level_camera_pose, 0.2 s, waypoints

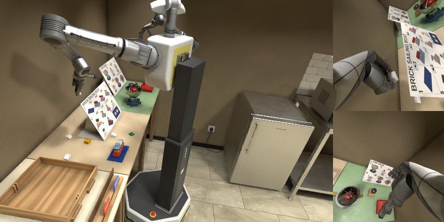R -132 378 1903, 0 100 0, -87 0 49, 104, tips 9 -10 133, 25 112 135, 7 113 135, -11 113 131. L -502 627 1278, -23 97 -9, 36 0 -93, 25, tips 15 -29 134, 26 -70 135, 7 -71 135, -12 -46 60. Base. Camera 951, 5 48 88, 99 -11 0
R467595726500600500413500549104t500500500i500500500m500500500r500500500 L374657569477597491536500407025t500500500i500500500m500500500r500500500 B500500500

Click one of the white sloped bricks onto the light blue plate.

L376656569479597487552500415010t502467487i497517494m499517492
